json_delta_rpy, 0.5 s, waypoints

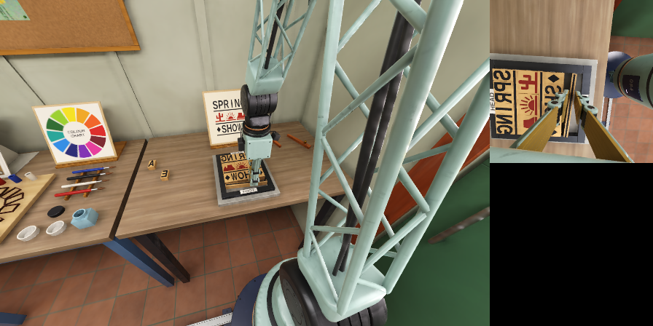R 437 -90 60, 0 0 -100, -93 36 0, 16. Base. Head -29 43. Camera 52 169 584, 64 -36 -68, -49 -87 0

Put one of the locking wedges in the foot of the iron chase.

{"arm": {"position": {"x": 0.0, "y": 0.0, "z": 23.1}, "rotation": {"roll": 0.0, "pitch": 0.0, "yaw": 0.1}}, "base": {"forward": 0.0, "left": 0.1, "turn_left": 0.0}, "head": {"pan": 0.1, "tilt": 0.0}}
